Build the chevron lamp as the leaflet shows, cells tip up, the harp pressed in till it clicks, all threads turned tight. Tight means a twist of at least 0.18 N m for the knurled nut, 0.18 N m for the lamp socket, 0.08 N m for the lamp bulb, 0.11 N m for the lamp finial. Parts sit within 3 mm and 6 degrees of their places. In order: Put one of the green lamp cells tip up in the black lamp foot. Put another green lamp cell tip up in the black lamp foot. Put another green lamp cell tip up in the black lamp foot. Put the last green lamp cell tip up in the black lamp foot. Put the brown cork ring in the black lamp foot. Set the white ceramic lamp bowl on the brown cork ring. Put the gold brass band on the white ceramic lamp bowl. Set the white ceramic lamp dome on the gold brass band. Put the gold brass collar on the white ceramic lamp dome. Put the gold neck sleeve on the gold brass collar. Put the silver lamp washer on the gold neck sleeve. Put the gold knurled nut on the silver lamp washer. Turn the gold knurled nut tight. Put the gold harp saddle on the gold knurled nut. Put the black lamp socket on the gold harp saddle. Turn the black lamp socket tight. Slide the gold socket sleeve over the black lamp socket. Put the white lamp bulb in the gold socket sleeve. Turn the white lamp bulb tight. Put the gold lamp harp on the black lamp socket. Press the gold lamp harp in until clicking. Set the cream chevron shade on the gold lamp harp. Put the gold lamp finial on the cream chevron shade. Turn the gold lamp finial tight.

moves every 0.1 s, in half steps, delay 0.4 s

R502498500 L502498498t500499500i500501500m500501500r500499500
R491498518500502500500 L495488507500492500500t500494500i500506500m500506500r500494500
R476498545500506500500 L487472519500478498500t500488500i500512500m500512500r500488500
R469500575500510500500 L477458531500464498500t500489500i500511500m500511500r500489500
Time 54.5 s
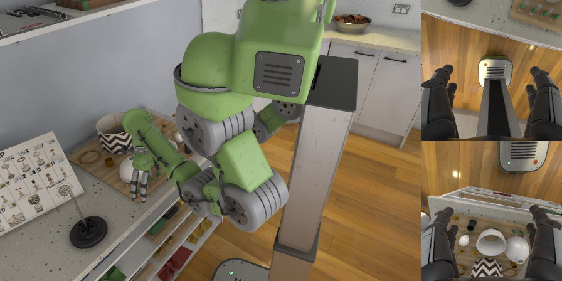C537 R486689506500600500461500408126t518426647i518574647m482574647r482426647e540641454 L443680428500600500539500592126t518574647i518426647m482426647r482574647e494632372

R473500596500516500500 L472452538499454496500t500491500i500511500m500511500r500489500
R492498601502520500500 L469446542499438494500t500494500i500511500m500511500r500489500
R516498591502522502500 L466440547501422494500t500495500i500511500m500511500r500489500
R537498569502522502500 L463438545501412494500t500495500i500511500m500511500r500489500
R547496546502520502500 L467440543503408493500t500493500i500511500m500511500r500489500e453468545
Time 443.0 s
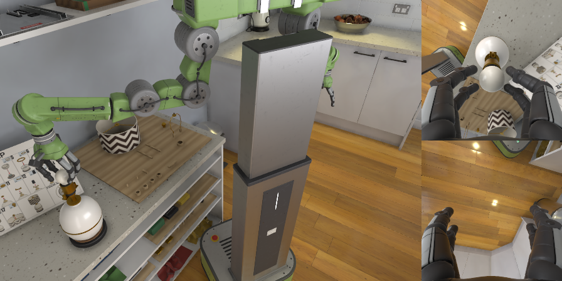C537 R638697590500600500406500534126t518426647i518574647m482574647r482426647e590656534 L373664423500600500401500513048t518532647i518468646m482468646r482531647e442612456

L505444515500502500500
L510458531500504500500
L510476547500506500500
L511494561500508500500t500497500i500502501m500502501r500497500
L512510587502512498500t500495500i500504501m500504501r500495500
L516520611502516498500t500495500i500505500m500504500r500495500e527530548
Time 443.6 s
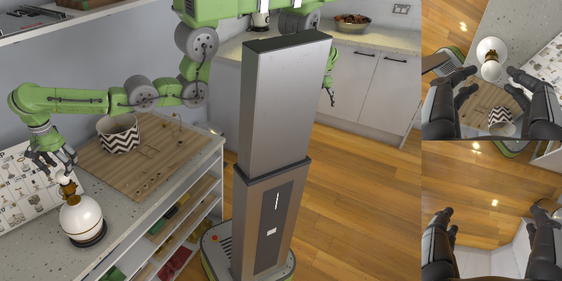C537 R638697589500600500406500534126t518426647i518574647m482574647r482426647e590656534 L373655425500600500401500515048t518532647i518468646m482468646r482531647e443607457

Re502502502 L520526624502522498500t500495500i500506500m500505500r500495500e531546549
L523530628502524498500t500499500i500502500m500502500r500498500
L523530628502526498500t500495499i500507498m500508498r500493498
L523532626502528500500t500498500i500503500m500502500r500499500
L522532620502528500500t500497499i500504499m500503499r500497499
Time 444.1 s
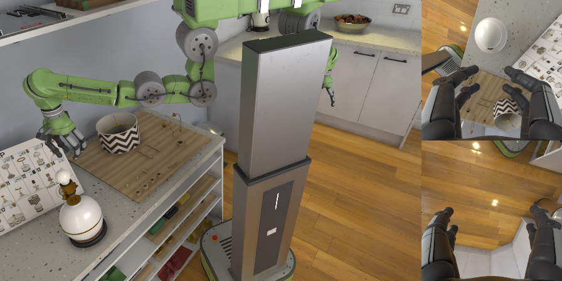C537 R638697590500600500406500534126t518426647i518574647m482574647r482426647e590656534 L377656447500600500403500526040t518527647i518471647m482472647r482527647e449613468

L520530610502526498500t500501501i500499501m500499501r500502501
L518524586502520498500
L516518566504516499500
L523518563504518499500
L530518568502520498500
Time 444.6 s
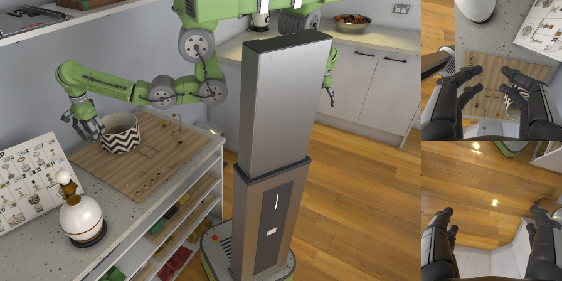C537 R638697590500600500406500534126t518426647i518574647m482574647r482426647e590656534 L382664480501600499412501548030t518523646i518477646m482477646r482522646e457620479

L533516569502520498500
L532516565502520500500
L531514559502518500500
L531516559502518500500
L535520573502522500500
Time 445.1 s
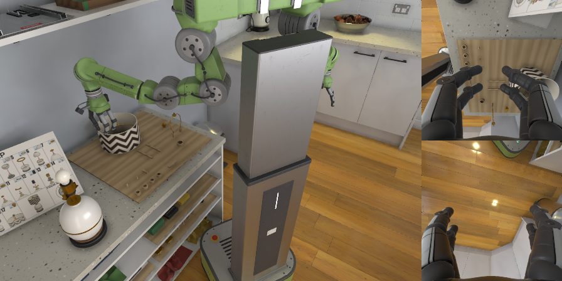C537 R638697590500600500406500534126t518426647i518574647m482574647r482426647e590656534 L388669500502600500422502563032t518524647i518476647m482476647r482524647e460623483

L544524586500526498500
L543522580500524498500
L536518565502520500500e509502517
L532516555502518500500
L534516553502516500500
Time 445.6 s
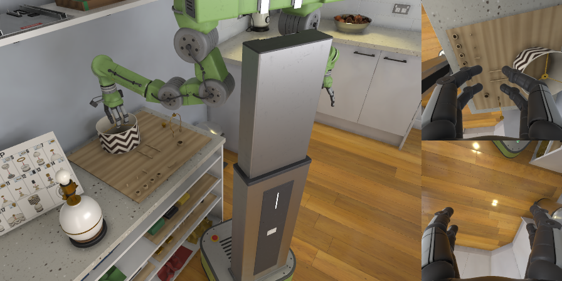C537 R638697590500600500406500534126t518426647i518574647m482574647r482426647e590656534 L397674518502600500435502576032t518524647i518476647m482476647r482524647e464626488

L533516549502514498500
L530514545502514498500
L538518554502518500500
L546520565502520500500
L545520561502518500500
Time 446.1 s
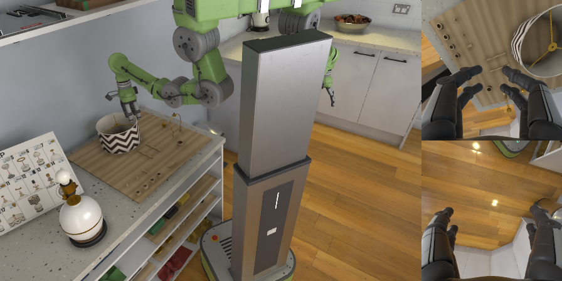C537 R638697590500600500406500534126t518426647i518574647m482574647r482426647e590656534 L407679535503600499450503586032t518524647i518476647m482476647r482524647e466628492

L542518551500514500500
L543518549502514500500
L554522553502516498500
L571528567502518498500
L585532578500520498500
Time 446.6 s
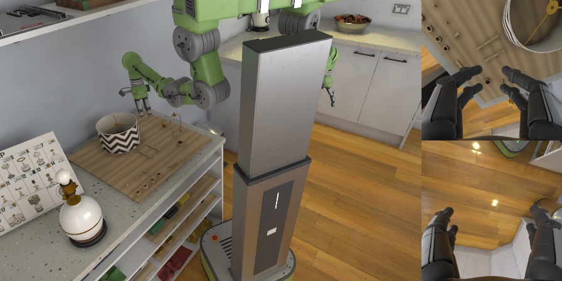C537 R638697590500600500406500534126t518426647i518574647m482574647r482426647e590656534 L417684551503600498464503593032t518524647i518476647m482476647r482524647e468630497

L586534580500520500500
L578532571502516500500
L565528555504512499500
L548520540504508499500
L536516530502506500500
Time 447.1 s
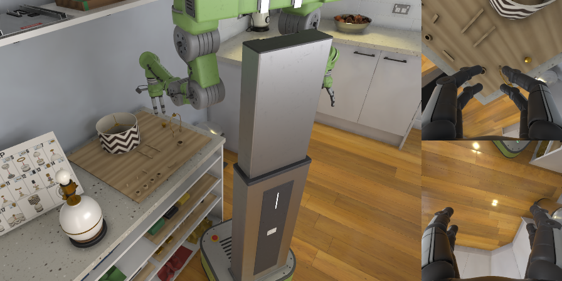C537 R638697590500600500406500534126t518426647i518574647m482574647r482426647e590656534 L435691568504600496479504598032t518524647i518476647m482476647r482524647e471633505

L529514523
L519510513502502498500
hold
hold
hold
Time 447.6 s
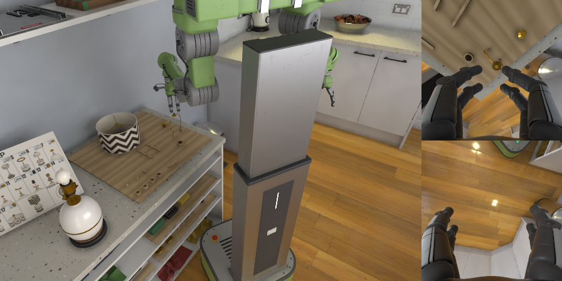C537 R638697590500600500406500534126t518426647i518574647m482574647r482426647e590656534 L449698581504600496488504599032t518524647i518476647m482476647r482524647e474634512

hold
hold
L497502496
L497504494
L497502494
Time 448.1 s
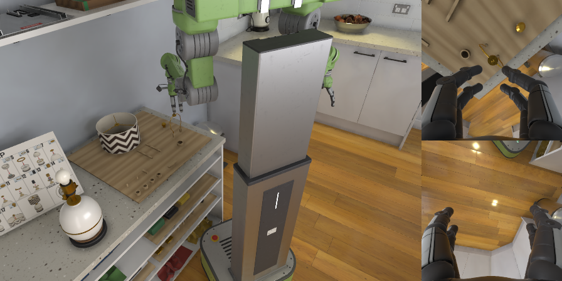C537 R638697590500600500406500534126t518426647i518574647m482574647r482426647e590656534 L451699583505600497489504599032t518524647i518476647m482476647r482524647e474634512

hold
hold
hold
L496508499
L492518501498500500500
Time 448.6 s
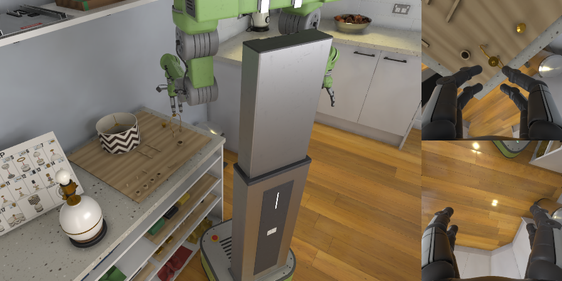C537 R638697590500600500406500534126t518426647i518574647m482574647r482426647e590656534 L450699582505600497489503599032t518524647i518476647m482476647r482524647e474635511

L494528501
L496532501
L500530498
L499524496502500500500
L499514496
hold
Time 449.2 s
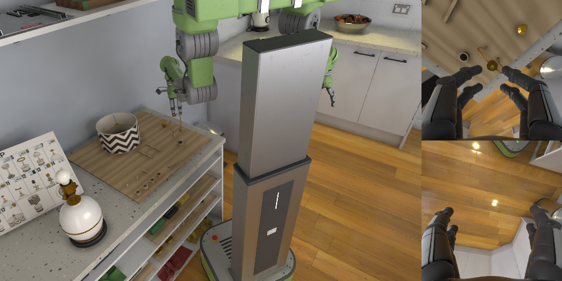C537 R638697590500600500406500534126t518426647i518574647m482574647r482426647e590656534 L449705583505600496489505599032t518524647i518476647m482476647r482524647e473636513

hold
Lt500496500i500503500m500503500r500497500
Lt500490500i500509500m500509500r500492500
Lt500488500i500512500m500512500r500488500
Lt500497499i500504499m500504499r500496499
Lt500494497i500509496m500507497r500492497
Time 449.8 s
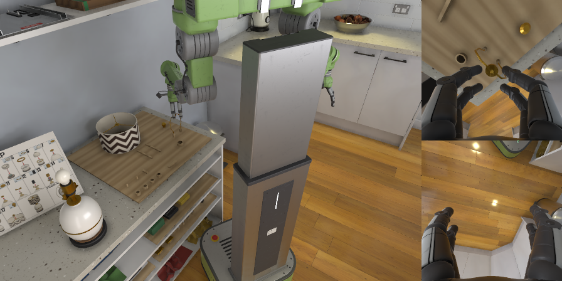C537 R638697590500600500406500534126t518426647i518574647m482574647r482426647e590656534 L449708583505600496489504599031t518523647i518476647m482476647r482524647e473637513

Lt500490495i500515493m500511495r500489495
Lt500488495i500516493m500513494r500487494
Lt500487495i500517494m500510496r500490496
hold
hold
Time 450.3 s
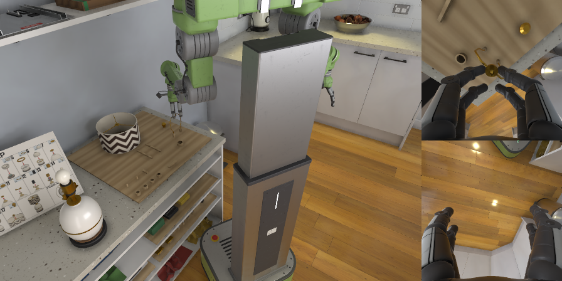C537 R638697590500600500406500534126t518426647i518574647m482574647r482426647e590656534 L449708583505600496489504599017t518516647i518483646m482489644r482510644e473637513

L500480498
L500462498
L500452498
L499454496
L500458498
L499466496
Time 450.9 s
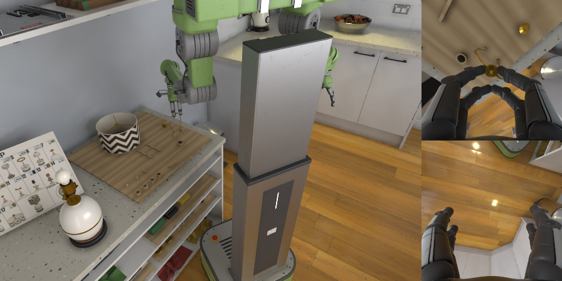C537 R638697590500600500406500534126t518426647i518574647m482574647r482426647e590656534 L449705583505600497489504599016t518515646i518483646m482494643r482506642e473636513

L500480498
hold
hold
hold
B501499500
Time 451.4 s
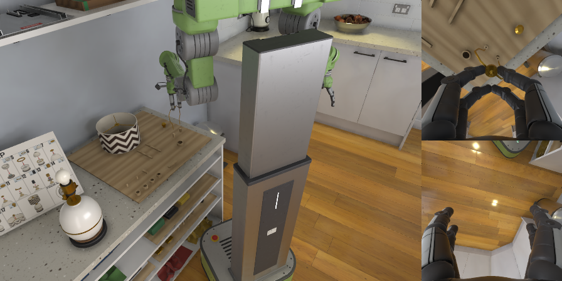C537 R638697590500600500406500534126t518426647i518574647m482574647r482426647e590656534 L449695583504600497489504599016t518515646i518483646m482494643r482506642e473633512

L499498496 B505492500
B512480500
B520466500
B525458500
B526455499
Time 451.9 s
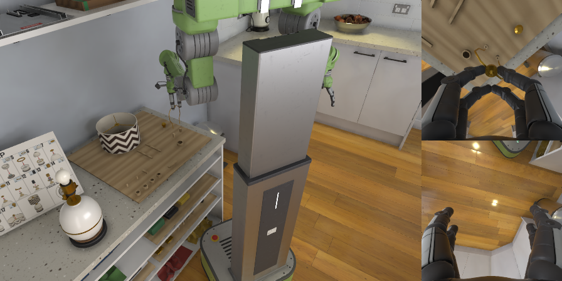C537 R638697590500600500406500534126t518426647i518574647m482574647r482426647e590656535 L450695583505600497489504599016t518515646i518483646m482494643r482506642e474633514

B524459499
B518469500
B509485500
hold
hold
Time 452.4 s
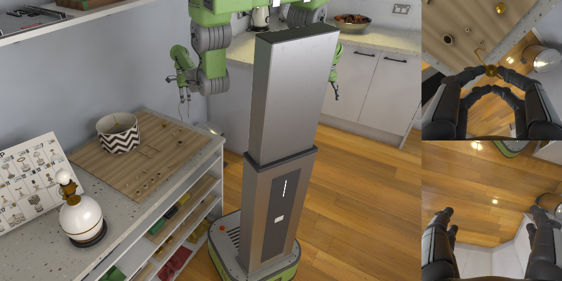C537 R653698611499600499406500534126t518426647i518574647m482574647r482426647e604656555 L464695605504600496489505599016t518515646i518483646m482494643r482506642e487633533

hold
hold
hold
hold
Lt500489496i500518493
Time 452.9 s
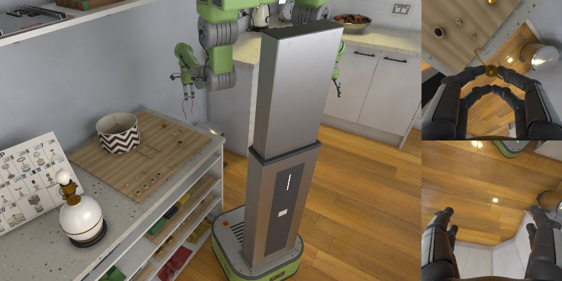C537 R654696612500600500406500534126t518426647i518574647m482574647r482426647e606656557 L465695605505600497489503599016t518515646i518483646m482494643r482506642e490633536

hold
hold
hold
L475486474
L453478452500498500500
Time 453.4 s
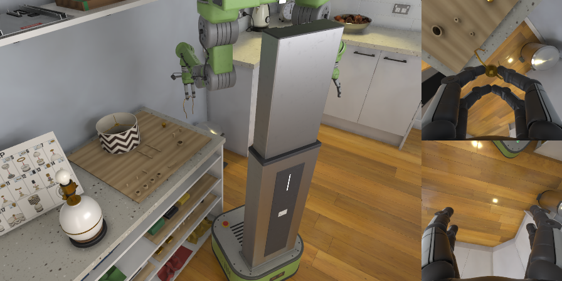C537 R655698614499600499406500534126t518426647i518574647m482574647r482426647e606656558 L467695608504600496489504599016t518516647i518483646m482494643r482506642e490633537

L428472428500496500500
L415470410500496500500
L407468401500494502500
L405468399498494502500
L408470405498494500500
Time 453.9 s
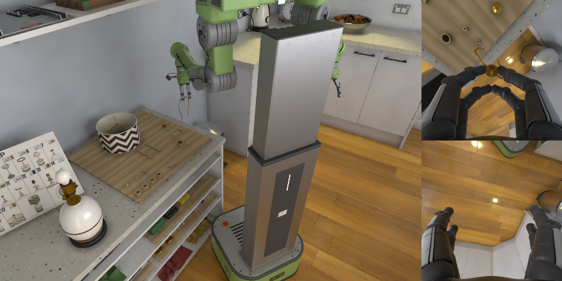C537 R655697614500600499406500534126t518426647i518574647m482574647r482426647e606656558 L457692598505600497487503599016t518516647i518483646m482494643r482506642e488633531

L415474414498494500500
L434480428
L451482442498496502500
L456482439498494502500
L455480429
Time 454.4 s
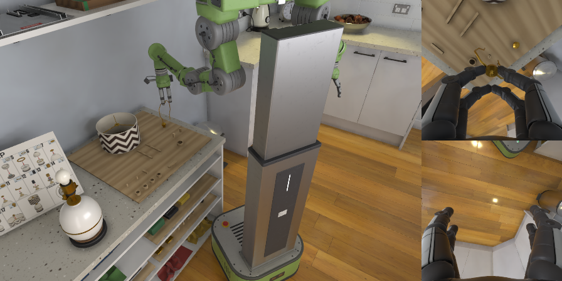C537 R655697613500600500406500534126t518426647i518574647m482574647r482426647e606656558 L434684574505600498482503598016t518516647i518483646m482494643r482506642e484630520

L449478420500494500500
L446476416500494500500
L454480427500494502500
L465484439498496502500
L465482431498494500500
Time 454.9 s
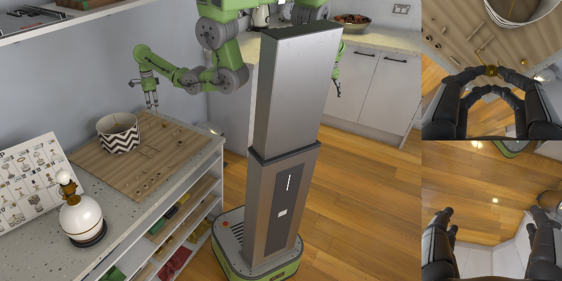C537 R655697614500600500406500534126t518426647i518574647m482574647r482426647e606656558 L421679557504600498478502597016t518516647i518483646m482494643r482506642e482627515

L460474416498494500500
L455470394500492502500
L451468383500490502500
L453470385500490502500e473490474
L459472396498492502500e469496477
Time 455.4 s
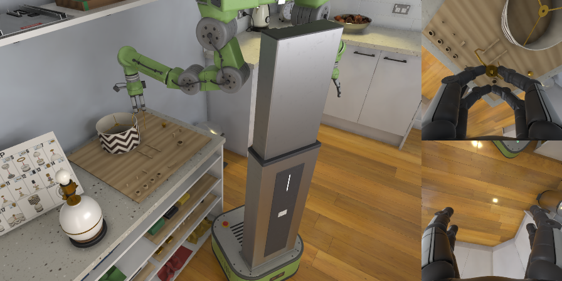C537 R655697614500600500406500534126t518426647i518574647m482574647r482426647e606656558 L410674538504600499473502596016t518516647i518483646m482494643r482506642e479624511

L469480418e474496480
L476482435498496500500
L483482428500494500500
L486476409500494502500
L488470388498492502500
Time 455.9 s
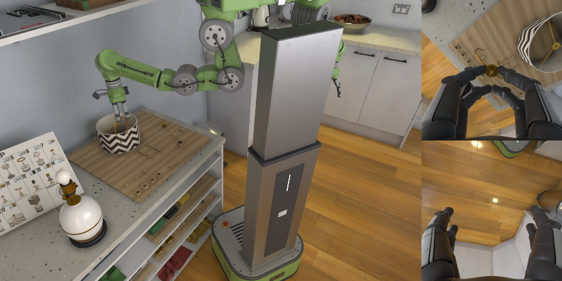C537 R655697613500600500406500534126t518426647i518574647m482574647r482426647e606656558 L399667510502600500466501594016t518516647i518483646m482494643r482506642e472621504

L487466372498492502500
L488468366500492502500
L488470366500492502500
L488470366498492502500
L488470366498494500500
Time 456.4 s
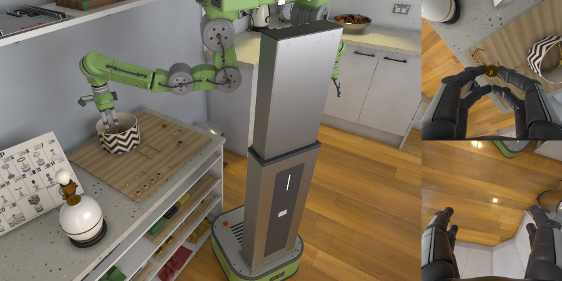C537 R655697614500600500406500534126t518426647i518574647m482574647r482426647e606656558 L395660485502600500460501592016t518516647i518483646m482494643r482506642e468616496

L488470368498494500500
L490472374498494502500
L491476392498494502500
L492480412
L492484430498498502500
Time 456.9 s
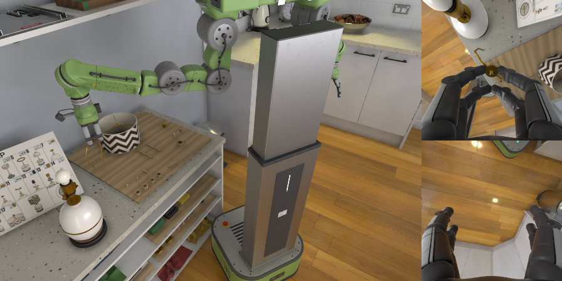C537 R655697613500600500406500534126t518426647i518574647m482574647r482426647e607656558 L391653450501600501454500589016t518516647i518483646m482494643r482506642e459607481

L492486443498498502500
L491486451
L490488457
L495492474
L499496492
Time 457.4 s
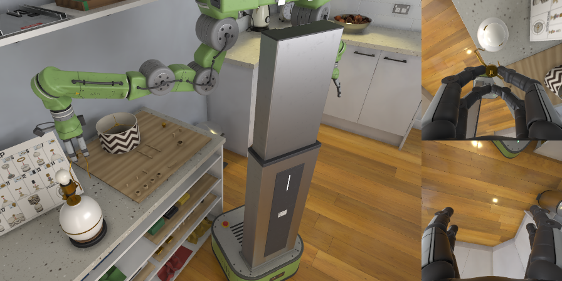C537 R655697613500600500406500534126t518426647i518574647m482574647r482426647e607656558 L389648427501600501451499587016t518516647i518483646m482494643r482506642e452600468

hold
hold
hold
L502498500498498500500
L494498501
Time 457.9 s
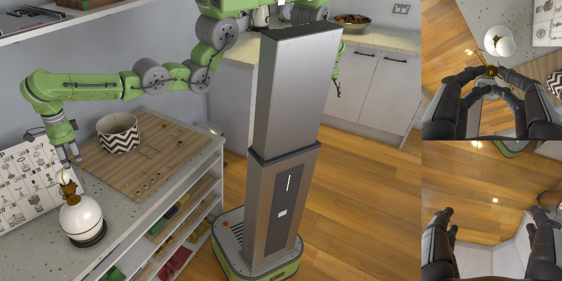C537 R654697613500600500406500534126t518426647i518574647m482574647r482426647e606656558 L388647421500600501451500587016t518516647i518483646m482494643r482506642e450598464

L479500508500500500500
L468500512
L466500512
L465498510498502502500
L468500512
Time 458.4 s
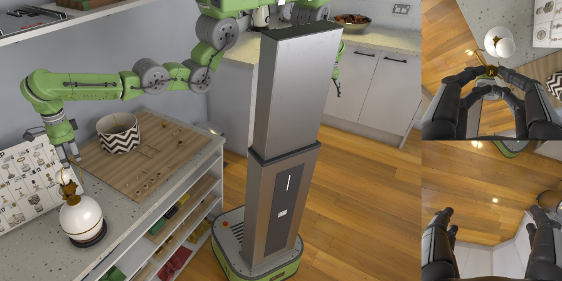C537 R655697613500600500406500534126t518426647i518574647m482574647r482426647e606656558 L386647422500600500450500587016t518516647i518483646m482494643r482506642e448598464

L477498508
hold
hold
hold
hold
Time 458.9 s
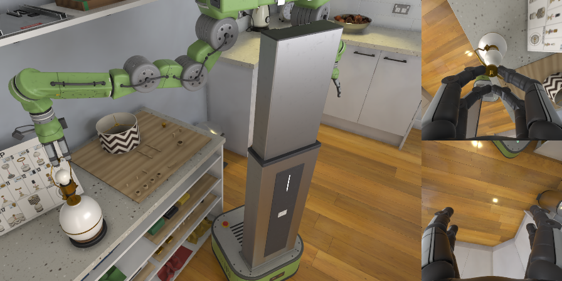C537 R654697613500600500406500534126t518426647i518574647m482574647r482426647e606656558 L377647425500600500451500587016t518516647i518483646m482494643r482506642e442595464

hold
L505498503
L507496505
hold
hold
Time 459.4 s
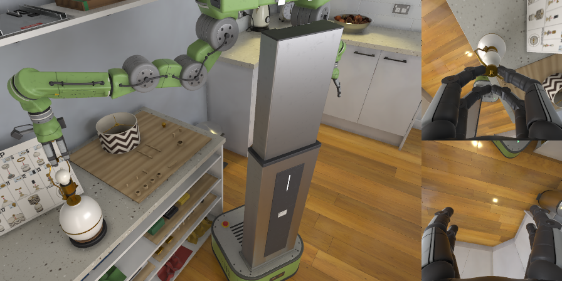C537 R655697613500600500406500534126t518426647i518574647m482574647r482426647e606656558 L377647425500600500451500587016t518516647i518483646m482494643r482506642e442595464

hold
L502498500
hold
L500500498502498500500
L500504498
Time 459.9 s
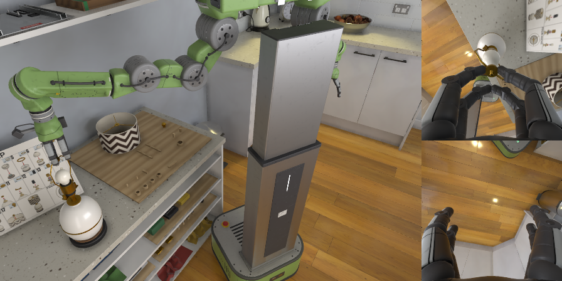C537 R654697613500600500406500534126t518426647i518574647m482574647r482426647e606656558 L377647425499600499451500587016t518516647i518483646m482494643r482506642e443596465

L502506498
L502508500
L502508500
L502506502
hold
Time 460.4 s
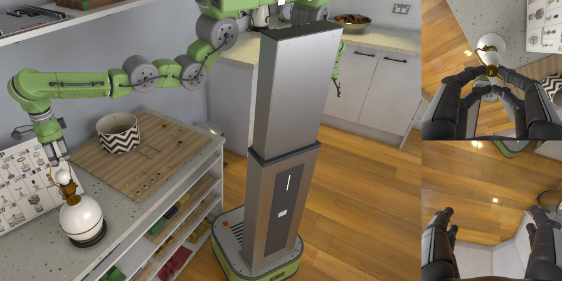C537 R654697613500600500406500534126t518426647i518574647m482574647r482426647e606656558 L377648425500600500451500587016t518516647i518483646m482494643r482506642e442596464

hold
hold
hold
hold
L502502500
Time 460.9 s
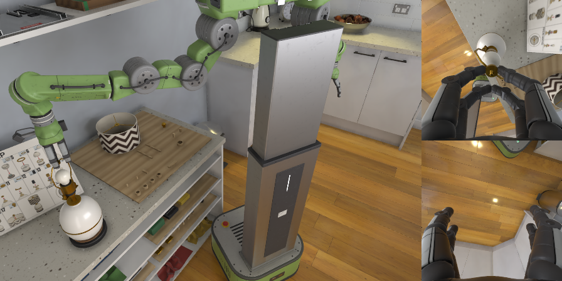C537 R654697613500600500406500534126t518426647i518574647m482574647r482426647e606656558 L377650425500600500451500587016t518516647i518483646m482494643r482506642e442597464

L502508500
L502510500
L504508499t500491496i500513495m500504498r500496498
L504504499t500497499i500505499m500501500r500499500
Lt500501500i500499500m500499500r500501500
Lt500501500m500499500r500501500
L502500502t500502500i500498500m500498500r500502500
